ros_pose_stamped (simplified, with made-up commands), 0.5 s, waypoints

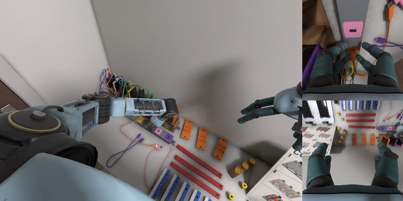R 453 -110 427, 0 0 -100, 0 100 0, 112, tips 19 -66 131, 19 66 131, -19 66 131, -19 -66 131. L 453 270 57, -7 36 -93, -100 1 8, 30, tips 19 28 131, 19 -18 131, -19 -12 131, -19 16 132. Base. Camera 117 44 773, 52 36 -78, 57 -82 0
right_pose: {position: {x: 0.4531, y: -0.1101, z: 0.4268}, orientation: {x: 0.000, y: -1.000, z: 0.001, w: 0.001}}
right_gripper: {position: 0.1117}
right_thumb: {thumb_x: 0.0186, thumb_y: -0.0659, thumb_z: 0.1312}
right_index: {index_x: 0.0186, index_y: 0.0657, index_z: 0.1312}
right_middle: {middle_x: -0.0186, middle_y: 0.0657, middle_z: 0.1312}
right_ring: {ring_x: -0.0186, ring_y: -0.0657, ring_z: 0.1312}
left_pose: {position: {x: 0.4528, y: 0.2698, z: 0.0571}, orientation: {x: -0.688, y: 0.701, z: 0.156, w: 0.103}}
left_gripper: {position: 0.0300}
left_thumb: {thumb_x: 0.0186, thumb_y: 0.0283, thumb_z: 0.1311}
left_index: {index_x: 0.0186, index_y: -0.0178, index_z: 0.1308}
left_middle: {middle_x: -0.0186, middle_y: -0.0122, middle_z: 0.1312}
left_ring: {ring_x: -0.0186, ring_y: 0.0161, ring_z: 0.1318}
base: {forward: 0.0000, left: 0.0000, turn_left: 0.000}

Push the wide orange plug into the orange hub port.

right_pose: {position: {x: 0.4532, y: -0.1100, z: 0.4269}, orientation: {x: 0.000, y: -1.000, z: 0.001, w: 0.000}}
left_pose: {position: {x: 0.4528, y: 0.2698, z: 0.0511}, orientation: {x: -0.691, y: 0.702, z: 0.138, w: 0.104}}
left_gripper: {position: 0.0308}
left_thumb: {thumb_x: 0.0186, thumb_y: 0.0275, thumb_z: 0.1312}
left_index: {index_x: 0.0186, index_y: -0.0191, index_z: 0.1316}
left_middle: {middle_x: -0.0186, middle_y: -0.0024, middle_z: 0.1273}
left_ring: {ring_x: -0.0196, ring_y: 0.0044, ring_z: 0.1279}
base: {forward: 0.0000, left: -0.0002, turn_left: 0.000}
